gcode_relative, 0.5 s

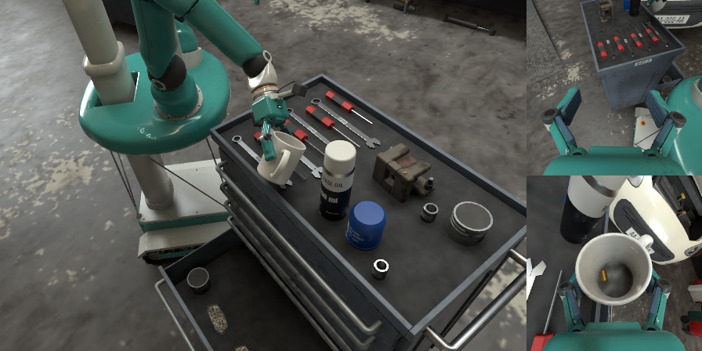R 334 -582 959, 12 -85 -51, -66 -45 60, 76. L 402 29 1044, 23 -84 -50, -97 -21 -10, 96. Camera 254 -1184 1574, 4 67 -74, 99 -12 -6

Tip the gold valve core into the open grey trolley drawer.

T1 G91 G1 X-66.9 Y-40.3 Z-31.3 A-2.1 B15.2 C13.9 S66.6
